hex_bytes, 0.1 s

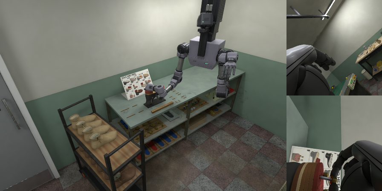R 19 1006 1705, -11 54 83, -96 -28 5, 3, tips 15 32 109, 22 56 110, 5 44 65, -12 42 58, -28 40 53. L 536 559 1061, -23 75 -62, 47 64 60, 96, tips 15 12 123, 26 -105 124, 5 -106 125, -16 -106 122, -40 -102 103. Base. Camera 1232, -2 54 84, 100 3 0

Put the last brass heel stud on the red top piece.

8057FD802800800800FFF800800800800800800800800800800800800800800800800800800800800800000800800800800800800800800800800800800800800800800800800
